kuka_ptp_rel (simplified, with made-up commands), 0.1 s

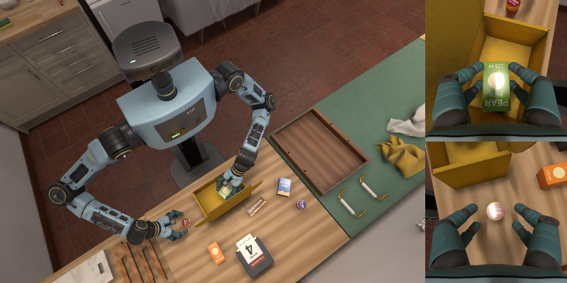R joints -17 71 -12 119 87 -51 34, 357 -240 77, 14 54 -83, 96 -27 -1, 60, tips 19 -38 131, 19 38 131, -19 38 131, -19 -38 131. L joints 12 37 -47 124 47 -66 69, 353 11 97, 15 -59 -80, -97 -25 0, 40, tips 19 28 131, 19 -28 131, -19 -29 131, -19 30 131. Torso joints 751. Base. Camera 534 -78 1104, -39 16 -91, 55 83 -8

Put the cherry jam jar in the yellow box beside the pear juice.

R: PTP_REL {A1 1.04, A2 -1.53, A3 -1.38, A4 -1.04, A5 -1.23, A6 -0.16, A7 -0.27}
R: GRIP(60.4)
L: PTP_REL {A1 -0.58, A2 -0.36, A3 -0.52, A4 -1.97, A5 -0.32, A6 1.75, A7 -1.27}
L: GRIP(39.7)
L: SET_middle({middle_x 0.0, middle_y 1.3, middle_z -0.1})
